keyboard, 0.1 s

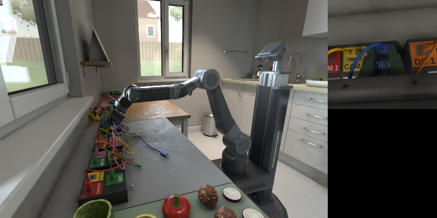R -296 278 715, -64 75 -19, -28 0 96, 19. Base. Camera 1103, 0 25 97, 100 2 0

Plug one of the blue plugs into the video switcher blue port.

> f2 x19
